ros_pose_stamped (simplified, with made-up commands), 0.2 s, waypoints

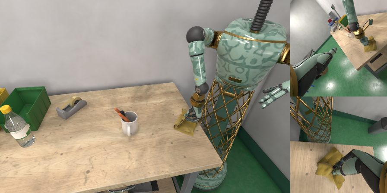R 333 -141 890, 1 -65 -76, 0 76 -65, 0, tips 12 33 106, 18 43 106, 3 43 106. L 332 162 1118, 0 0 -100, -77 64 0, 25, tips 47 -87 63, 22 -121 81, 3 -128 85. Camera 963 16 1495, -66 -43 -62, -55 84 1
right_pose: {position: {x: 0.3334, y: -0.1405, z: 0.8896}, orientation: {x: -0.001, y: 0.939, z: -0.344, w: 0.004}}
right_gripper: {position: 0.0000}
right_thumb: {thumb_x: 0.0123, thumb_y: 0.0330, thumb_z: 0.1061}
right_index: {index_x: 0.0183, index_y: 0.0434, index_z: 0.1059}
right_middle: {middle_x: 0.0033, middle_y: 0.0431, middle_z: 0.1056}
left_pose: {position: {x: 0.3321, y: 0.1621, z: 1.1181}, orientation: {x: 0.423, y: -0.906, z: -0.002, w: 0.002}}
left_gripper: {position: 0.0250}
left_thumb: {thumb_x: 0.0469, thumb_y: -0.0870, thumb_z: 0.0629}
left_index: {index_x: 0.0221, index_y: -0.1209, index_z: 0.0813}
left_middle: {middle_x: 0.0033, middle_y: -0.1283, middle_z: 0.0854}

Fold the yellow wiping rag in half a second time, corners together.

right_pose: {position: {x: 0.3333, y: -0.1334, z: 0.8847}, orientation: {x: -0.003, y: 0.941, z: -0.340, w: 0.002}}
right_thumb: {thumb_x: 0.0137, thumb_y: 0.0491, thumb_z: 0.1010}
right_index: {index_x: 0.0170, index_y: 0.0342, index_z: 0.1025}
right_middle: {middle_x: 0.0040, middle_y: 0.0384, middle_z: 0.1037}
left_pose: {position: {x: 0.3322, y: 0.1623, z: 1.1179}, orientation: {x: 0.423, y: -0.906, z: -0.002, w: 0.001}}
left_gripper: {position: 0.0239}
left_thumb: {thumb_x: 0.0470, thumb_y: -0.0871, thumb_z: 0.0629}
left_index: {index_x: 0.0221, index_y: -0.1211, index_z: 0.0813}
left_middle: {middle_x: 0.0033, middle_y: -0.1278, middle_z: 0.0863}
